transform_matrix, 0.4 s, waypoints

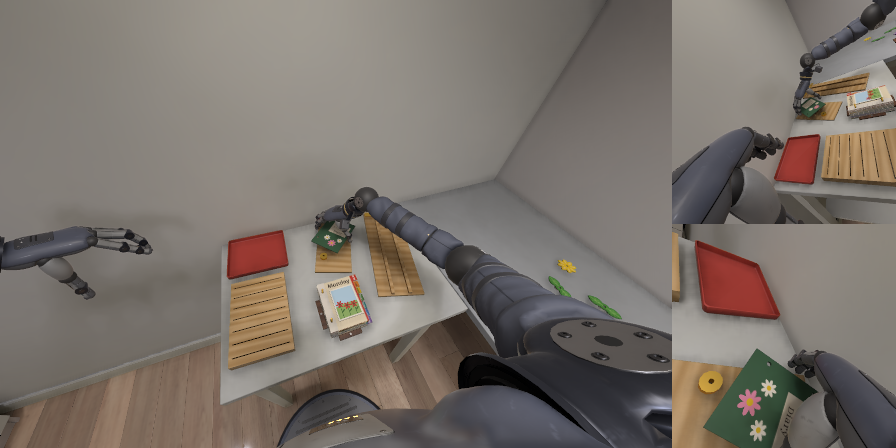R 633 -182 42, -2 1 -100, 74 67 -1, 96, tips 15 -21 118, 21 115 119, 4 115 120, -13 116 116, -28 113 96. L 485 315 281, 0 -24 -97, -51 84 -21, 96, tips 15 12 123, 21 -106 124, 4 -106 125, -13 -107 122, -28 -104 102. Base. Camera 126 -25 672, 64 -21 -74, -31 -95 0
right matrix: -0.674 0.739 -0.017 0.633 0.739 0.674 0.008 -0.182 0.017 -0.007 -1.000 0.042; gripper: 0.096; thumb: 0.015 -0.021 0.118; index: 0.021 0.115 0.119; middle: 0.004 0.115 0.120; ring: -0.013 0.116 0.116; little: -0.028 0.113 0.096
left matrix: -0.863 -0.505 0.001 0.485 -0.490 0.837 -0.244 0.315 0.123 -0.211 -0.970 0.281; gripper: 0.096; thumb: 0.015 0.012 0.123; index: 0.021 -0.106 0.124; middle: 0.004 -0.106 0.125; ring: -0.013 -0.107 0.122; little: -0.028 -0.104 0.102
base: 0.000 0.000 0.000

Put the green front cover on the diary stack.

right matrix: -0.674 0.738 -0.016 0.633 0.738 0.674 0.007 -0.182 0.016 -0.006 -1.000 0.039; thumb: 0.015 -0.018 0.120; index: 0.021 0.112 0.121; middle: 0.004 0.111 0.123; ring: -0.013 0.112 0.118; little: -0.028 0.109 0.099
